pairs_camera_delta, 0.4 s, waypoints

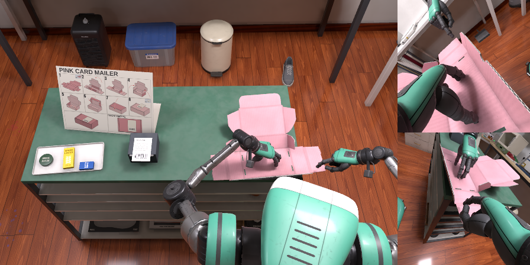R 555 161 1511, -13 62 77, -86 -46 22, 0, tips 33 78 95, 29 110 121, 5 40 64, -10 38 59, -22 38 54. L 278 133 1559, 3 54 84, -100 5 0, 88, tips 15 5 124, 24 -98 125, 6 -99 125, -10 -40 66, -21 -40 59. Base. Camera 2237, -2 -55 -83

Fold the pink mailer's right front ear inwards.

R: position x=-24 y=+44 z=-16 rotation rx=-0.5 ry=-0.1 rz=+0.0 thumb thumb_x=+0 thumb_y=+0 thumb_z=+1 index index_x=+0 index_y=+0 index_z=+0 middle middle_x=+0 middle_y=+0 middle_z=+0 ring ring_x=+0 ring_y=-1 ring_z=+1 little little_x=+1 little_y=-1 little_z=+1 | L: position x=-5 y=+7 z=+12 rotation rx=-0.9 ry=-2.7 rz=+1.3 grip=-14 thumb thumb_x=+0 thumb_y=+0 thumb_z=+0 index index_x=+0 index_y=+1 index_z=+0 middle middle_x=-1 middle_y=+11 middle_z=+2 ring ring_x=-1 ring_y=+0 ring_z=+0 little little_x=+0 little_y=+0 little_z=-1 | base forward=+0 left=+0 turn_left=+0.0
